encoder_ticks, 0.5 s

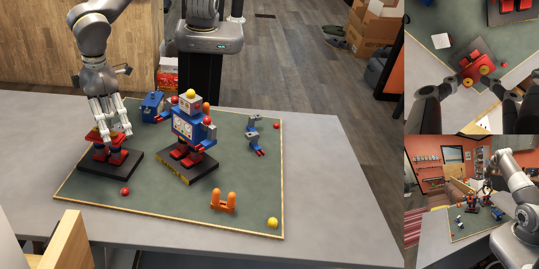R joints 17 49 -8 65 -15 78 -82, 708 -255 184, 1 0 -100, 82 57 1, 37, tips 0 -31 176, 30 124 157, 0 29 178, -30 124 157. Torso joints 788. Base. Camera 1499 43 752, -80 -1 -60, -4 100 5
2242,2603,1954,2786,1875,2939,1110,37,0,-31,176,30,124,157,0,29,178,-30,124,157,788,0,0,2048

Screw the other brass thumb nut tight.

2312,2622,2062,2740,1775,2973,554,37,0,-31,176,30,124,157,0,30,178,-30,124,158,788,0,0,2048
